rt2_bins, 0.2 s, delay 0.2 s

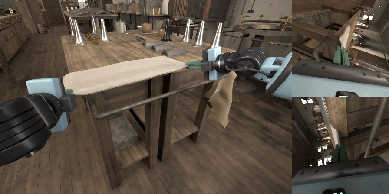R 664 -474 870, 93 20 -32, -31 -8 -95, 3. L 661 -12 871, 90 -30 -32, 30 -11 95, 3. Camera 268 -43 1079, 73 -41 -55, -49 -87 0

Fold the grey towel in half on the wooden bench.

0 143 127 148 126 144 120 255 143 127 148 133 144 128 255
